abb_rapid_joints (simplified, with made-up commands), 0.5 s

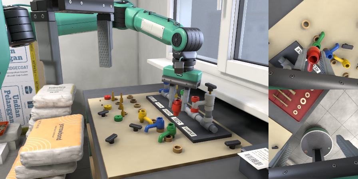R joints 107 23 -89 95 -73 96 -107, 557 -38 344, 0 0 -100, 0 -100 0, 110. L joints 101 56 -112 93 99 -82 -61, 595 383 144, -10 0 -100, -99 10 10, 30. Torso joints 634. Base. Camera 760 -305 403, -40 87 -28, 91 41 -2
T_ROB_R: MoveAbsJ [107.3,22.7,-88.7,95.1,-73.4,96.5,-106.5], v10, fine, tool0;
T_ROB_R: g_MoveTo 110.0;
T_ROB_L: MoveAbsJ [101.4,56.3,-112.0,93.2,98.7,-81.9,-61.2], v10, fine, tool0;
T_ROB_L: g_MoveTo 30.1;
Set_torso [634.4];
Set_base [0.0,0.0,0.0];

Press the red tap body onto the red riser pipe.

T_ROB_L: MoveAbsJ [104.4,61.4,-113.5,88.7,98.1,-82.1,-8.4], v200, fine, tool0;
T_ROB_L: g_MoveTo 0.0;
